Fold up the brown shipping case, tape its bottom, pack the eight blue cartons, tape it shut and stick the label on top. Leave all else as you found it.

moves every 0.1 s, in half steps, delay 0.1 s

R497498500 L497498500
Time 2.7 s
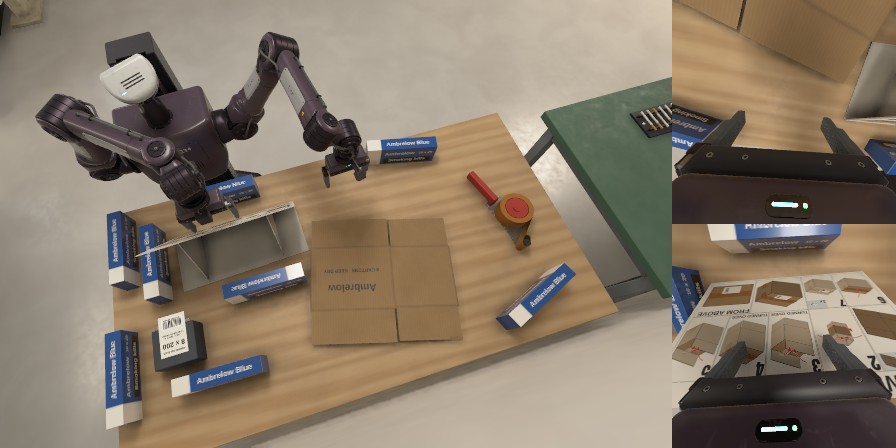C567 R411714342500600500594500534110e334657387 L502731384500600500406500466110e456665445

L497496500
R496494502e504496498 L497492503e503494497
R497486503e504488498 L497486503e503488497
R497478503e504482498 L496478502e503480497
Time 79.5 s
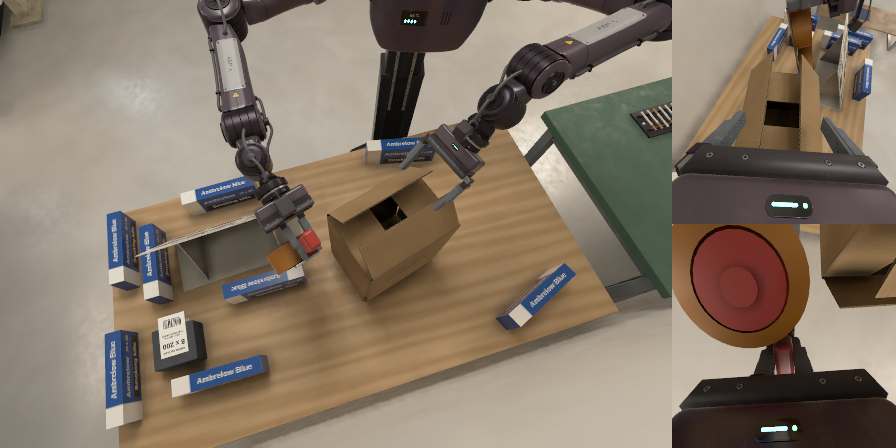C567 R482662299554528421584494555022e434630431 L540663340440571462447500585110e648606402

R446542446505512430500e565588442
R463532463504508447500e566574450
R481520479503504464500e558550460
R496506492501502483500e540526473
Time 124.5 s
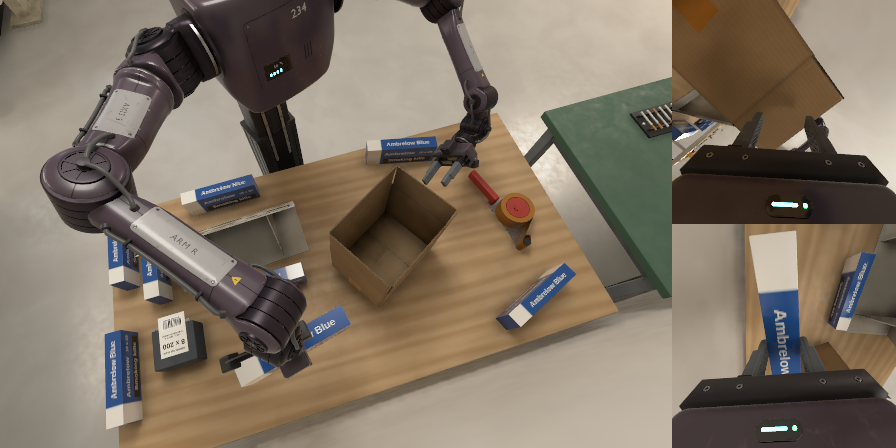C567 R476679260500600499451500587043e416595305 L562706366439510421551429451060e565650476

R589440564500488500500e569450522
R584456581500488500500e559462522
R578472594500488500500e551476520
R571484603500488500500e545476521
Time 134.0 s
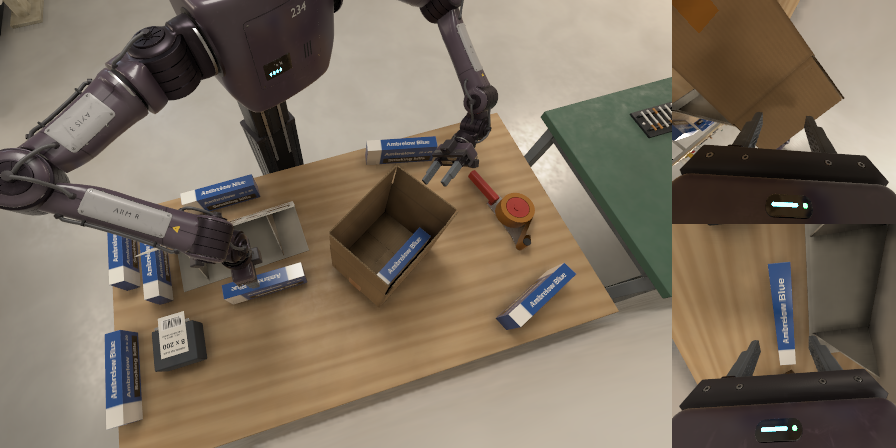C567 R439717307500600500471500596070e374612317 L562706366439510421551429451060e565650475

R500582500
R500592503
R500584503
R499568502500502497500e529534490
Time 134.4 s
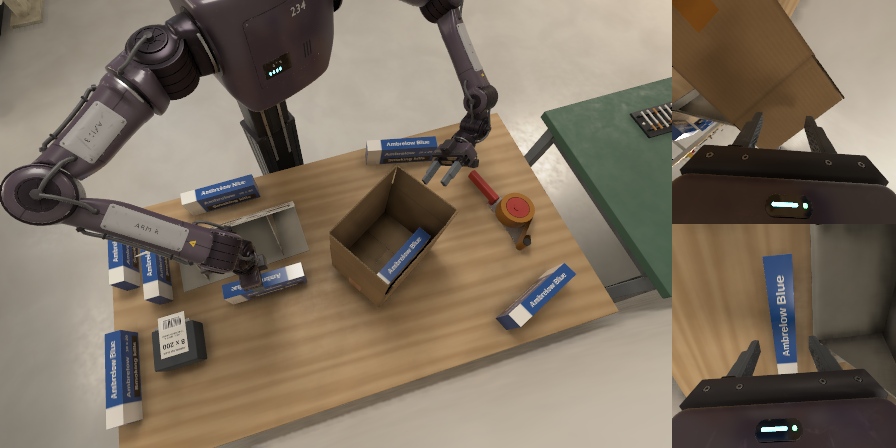C567 R439734307499600500471500596070e381617313 L562706366439510421551429451060e565650475

R499556502e521530494
R497546503
R499526502
hold
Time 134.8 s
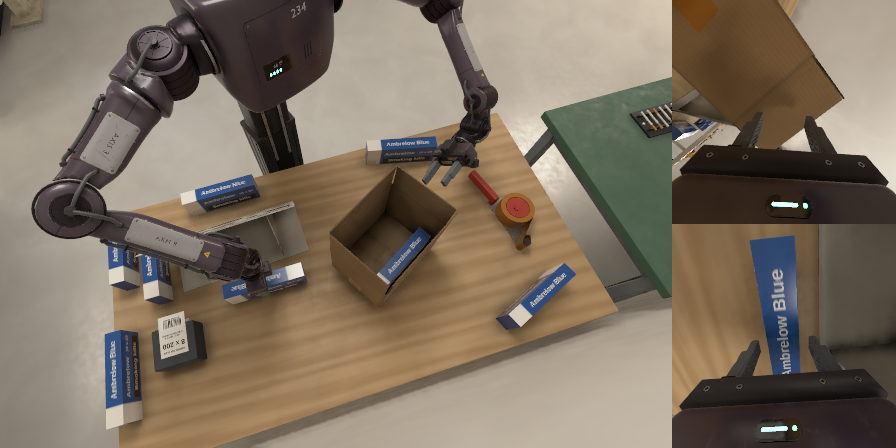C567 R439747308500600500472500596070e386624311 L562706366439510421551429451060e565650475

hold
R497498500500500500460
hold
hold
hold
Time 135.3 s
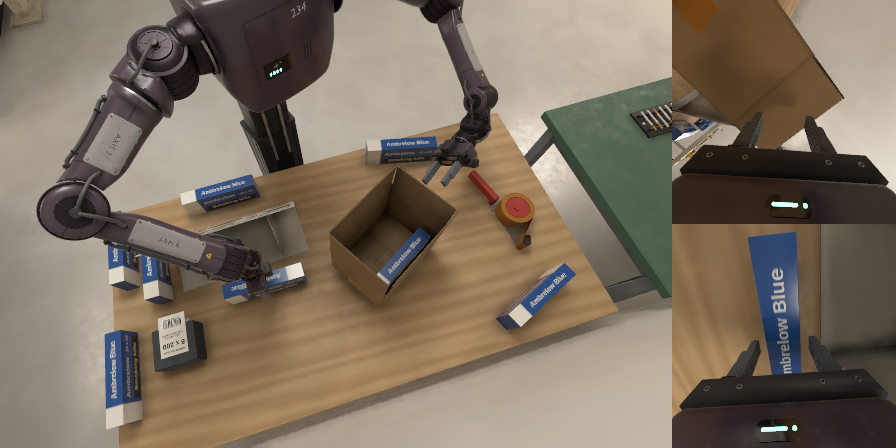C567 R439748307501600500472500596070e387624311 L562706366439510421551429451060e565650475

hold
hold
hold
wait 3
R499470502
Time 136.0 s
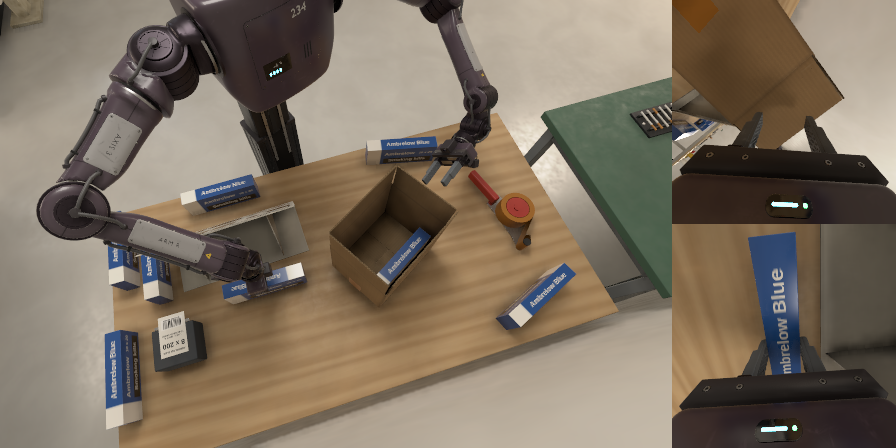C567 R439748307501600500472500596043e387624311 L562706366439510421551429451060e565650475

R502438501500498500500
R508412499500488500500
R518398497500476500500
R543396488500450500500
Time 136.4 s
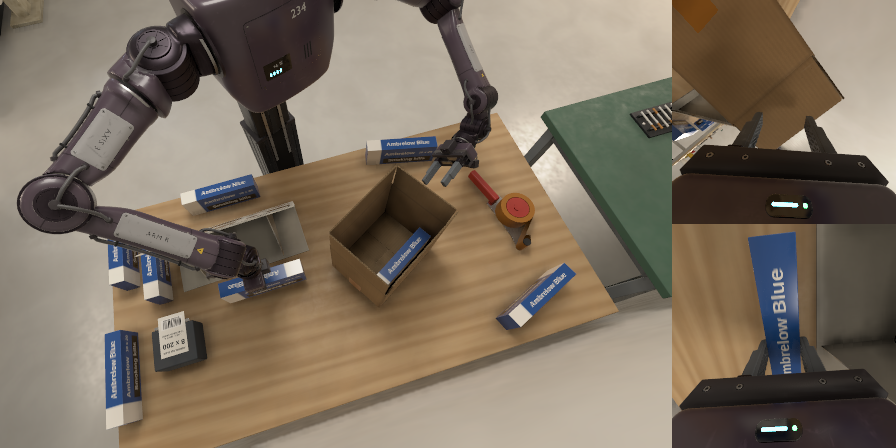C567 R440737307500600500469500595043e382620313 L562706366439510421551429451060e565650475

R563400482500426500500e535468479
R577402477500412500500
R581404476500408500500
R578404476498408499500
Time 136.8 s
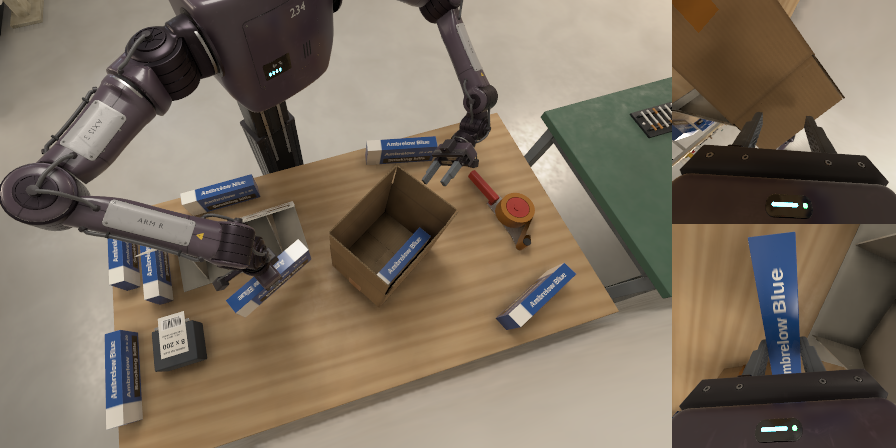C567 R452715303500600501426500568043e386613310 L562706366439510421551429451060e565650475

R577402477498408499500e570452480
R576404479498408499500e577430485
R577404477498406499500e582414494
R577404477498406499500e581424501
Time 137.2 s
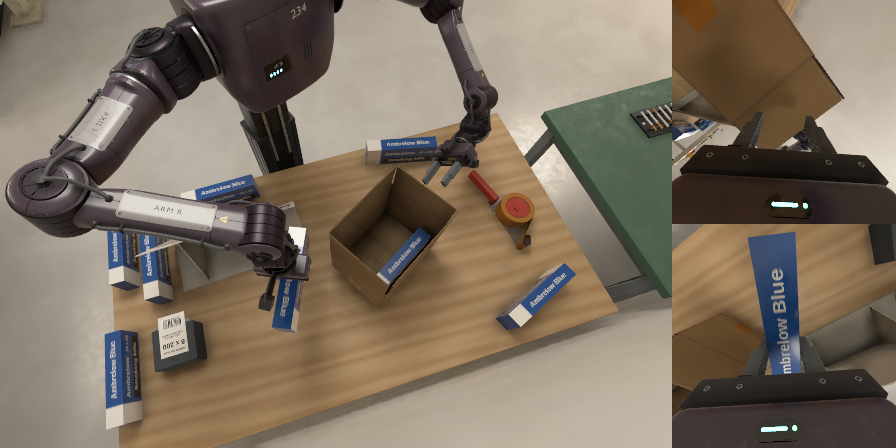C567 R470694298500600501400500503043e400602306 L562706366439510421551429451060e565650476

R579406479498408499500e581424511
R577414490498408499500e583430518
R577426506497408500500e581444521
R579448533498408499500e581462521
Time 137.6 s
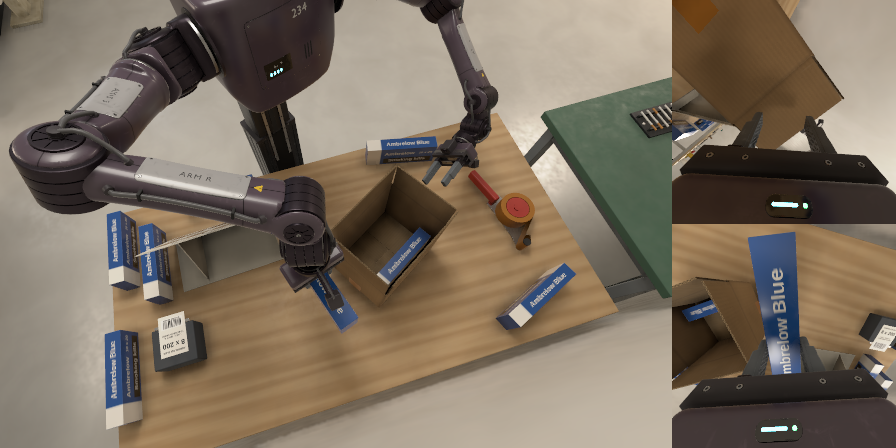C567 R487674293500600500423501437043e416584308 L562706366439510421551429451060e565650475

R580468557498408499500e579470523
R578486576498408499500e580478526
R579494587500406500500e583482531
R581498591500406500500e586486536
